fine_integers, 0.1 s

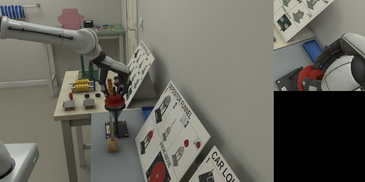R 536 223 179, -2 0 -100, 82 57 -1, 29, tips 41 43 175, 33 91 177, 9 96 177, -14 59 84, -30 58 76. Base. Camera 607 -902 675, 2 92 -40, 100 -3 -2
53586,22279,17893,-14498,-27700,124,2949,4115,4270,17499,3316,9146,17691,876,9552,17749,-1387,5914,8406,-3042,5767,7632,0,0,0

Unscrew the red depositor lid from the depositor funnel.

54023,21730,18261,-11292,-29223,-15,1508,2415,5670,17199,3216,8446,17591,876,8552,17449,-1489,6011,8183,-3030,5835,7399,-6,-11,-1
